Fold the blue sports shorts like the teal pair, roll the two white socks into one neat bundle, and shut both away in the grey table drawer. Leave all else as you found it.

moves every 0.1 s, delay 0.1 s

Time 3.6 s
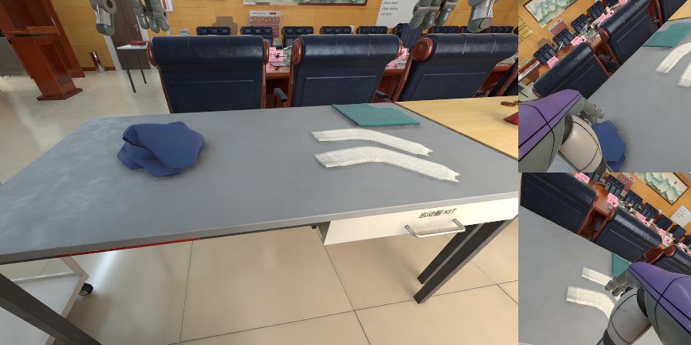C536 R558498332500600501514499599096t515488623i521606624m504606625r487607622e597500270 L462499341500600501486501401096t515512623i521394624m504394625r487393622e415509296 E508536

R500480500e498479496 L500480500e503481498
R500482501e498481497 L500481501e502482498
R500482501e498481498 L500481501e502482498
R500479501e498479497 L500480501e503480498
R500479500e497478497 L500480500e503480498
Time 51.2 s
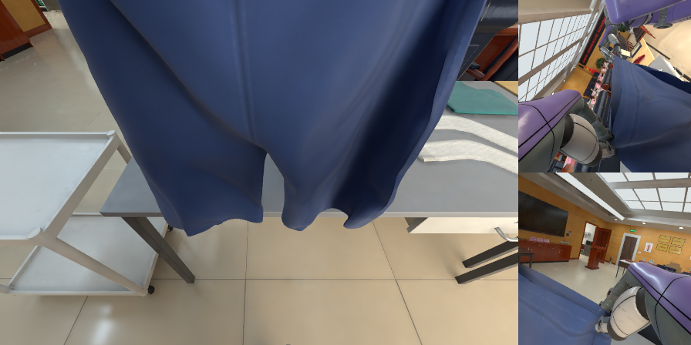C548 R545483316447582522469457585000t513537624i522548625m503548626r488547622e619514263 L459483316519585549409534476000t515460624i522449626m504452625r488453622e396515280 E500549

B471500500
B483500500
hold
hold
R500501503 L500501503 B500500500
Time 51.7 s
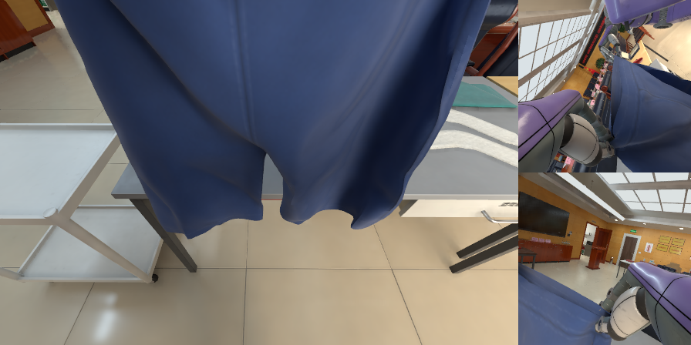C548 R545483316447582522469457585000t513537624i522548625m503548626r488547622e619513263 L459483316519585549409534476000t515460624i522449626m504452625r488453622e396515279 E500549

L500499499
hold
hold
hold
hold
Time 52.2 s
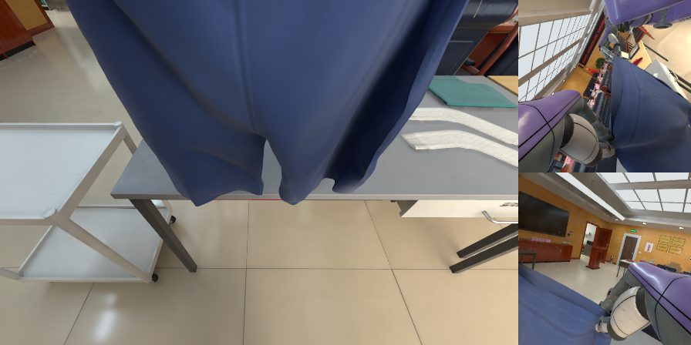C548 R545483316447582522469458585000t513537624i522548625m503548626r488547622e619513263 L459483316519585549409534476000t515460624i522449626m504452625r488453622e396515279 E500549

hold
hold
R501500501500500500500
R501502501 L499501501
R501507500 L500506500499500500500
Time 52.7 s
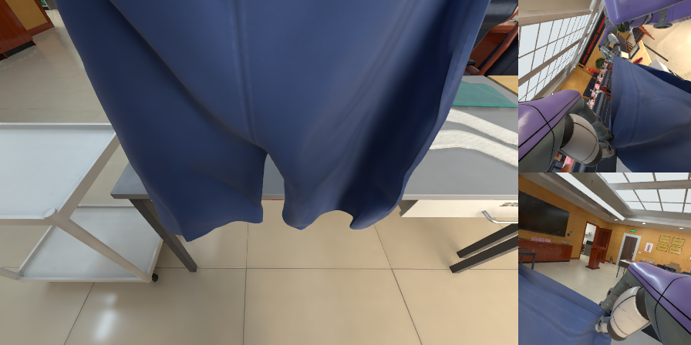C548 R545483316447582522469457585000t513537624i522548625m503548626r488547622e619513263 L459484316519585549409534476000t515460624i522449626m504452625r488453622e396515279 E500549

R501513500498499499500 L500512500498499501500
R501522501497499497500 L500520501497498501500
R501528501498500497500 L499527501496498501500
R501531500498500497500 L500529500496498501500
R501532499497499497500 L500530500496497501500
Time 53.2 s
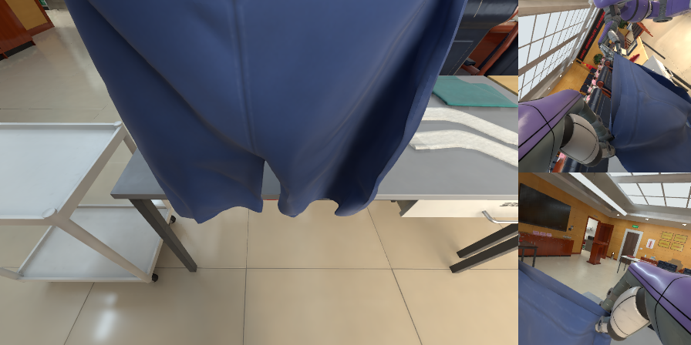C548 R545495316451585519467461586000t513538624i522548625m503548626r488547622e622518259 L459495316516588544409531471000t515460624i522449626m504452625r488453622e392522276 E500549

R501531500496499496500 L500530501495497500500
R501531501497499496500 L500531501495497500500
R501532501497499496500 L499531501495497501500
R501531500497499497500 L500530500496498501500
R501532500497499497500 L500530500496497501500
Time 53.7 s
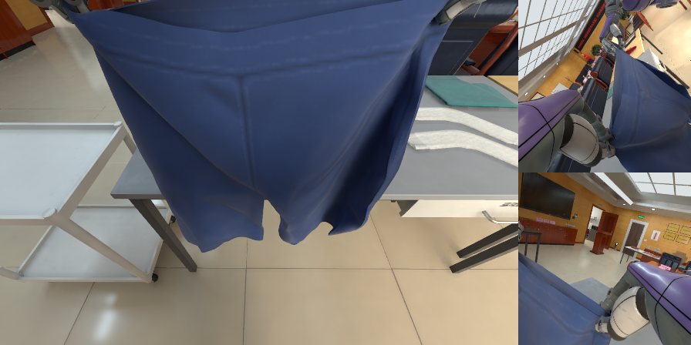C548 R545512316457589514463468588000t513538624i522548625m503548626r488547622e624523253 L460512316513592538411527464000t515460624i522449626m504452625r488453622e388530270 E500549

R501532500497500496500 L499530501495497501500e491510485
R501532500497500496500 L499530501495497501500
R501531500497499496500 L499530501495497501500
R501532500496499496500 L500531501495497501500
R501532501497499496500e503502493 L500531501496497501500
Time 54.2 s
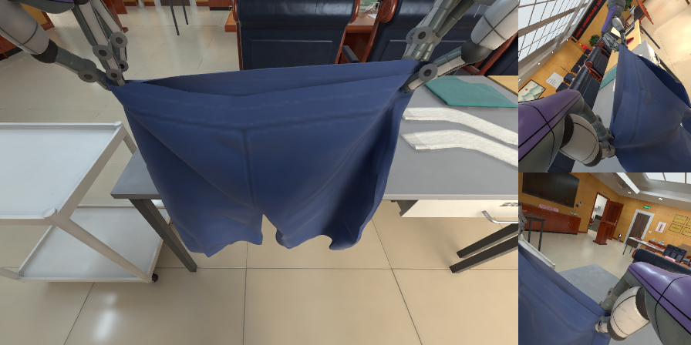C548 R546529316463593509461476589000t514538624i522549625m503548626r488547622e626526249 L460529316509595530412522457000t515460624i522449626m504452625r488453622e384535263 E500549

R501532500497499496500 L499530501496497501500
R501531500497500497500 L499530501495497501500
R501531501497500497500 L499530502495497501500
R501532501497500496500 L499531502495496501500
R501532503497500496500 L499530504496495501500
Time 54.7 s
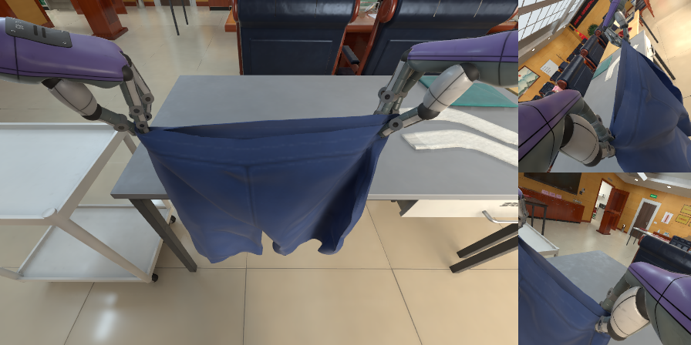C548 R546546316470595505459483590000t514538624i522549625m503548626r488547622e626528247 L460546316506597522415517451000t515460624i522449626m504452625r488453622e382539258 E500549

R501532506497500497500 L499530507496495501500
R501531509498500497500 L499530510496495501500
R501530511498500497500 L499528513496494501500
R501529513498500497500 L499528514496494501500t506457474m501514492
R501529515498500497500 L499528516496494501500
